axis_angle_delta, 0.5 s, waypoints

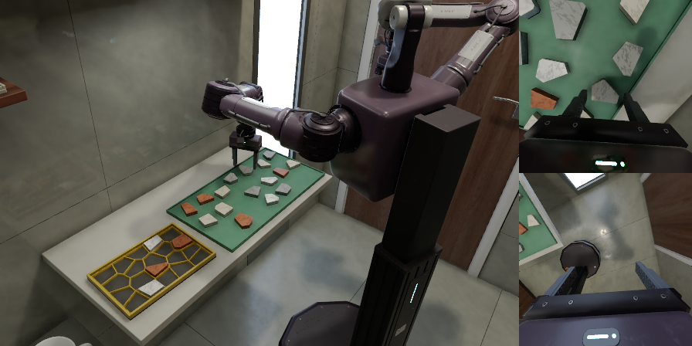R 355 -366 313, 0 0 -100, 0 -100 0, 110. L 533 134 46, 0 0 -100, 77 63 0, 67. Base. Camera -572 862 908, 67 -48 -56, -56 -82 3

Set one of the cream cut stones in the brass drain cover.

right position: 0.0 0.0 0.0; rotation: -0.63 -0.77 0.02 0.1
left position: 0.1 0.0 -1.6
base: 0.0 0.0 0.0
